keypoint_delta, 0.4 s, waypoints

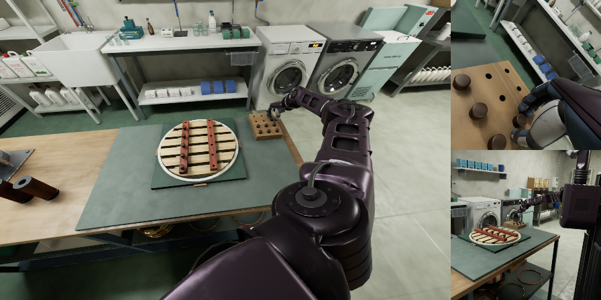R 243 510 615, 0 100 0, -46 0 89, 26, tips 12 20 104, 20 58 105, 5 58 105, -8 34 56, -18 33 50. Base. Head -38 52. Camera 570, 0 78 62, 100 0 0

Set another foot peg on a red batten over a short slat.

R500501500495500510505500491t500504500i500493500m500493500r500500500l500500499 B500500500
